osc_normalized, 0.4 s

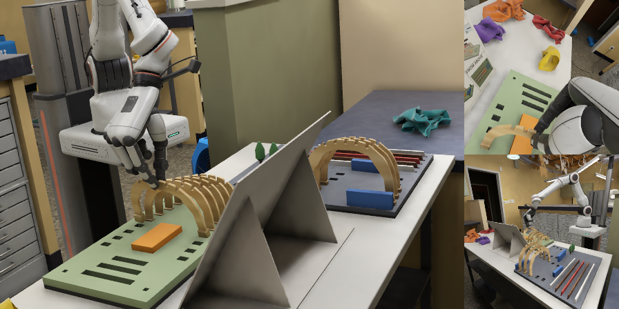R 590 -324 162, 9 16 -98, 2 -99 -16, 0, tips 21 56 176, 23 76 178, 9 64 89, -14 61 79, -31 59 72. Base. Camera 1503 -1082 575, -64 70 -31, 76 65 -10

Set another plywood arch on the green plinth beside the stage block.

[-0.041, -0.010, -0.025, 0.008, -0.063, 0.017, 1.00, 0.000, 0.000, 0.000, 0.000, 0.000, 0.000, 0.000, 0.000, 0.000, 0.000, 0.000, 0.000, 0.000, 0.000, 0.000, 0.000, 0.000, 0.000]
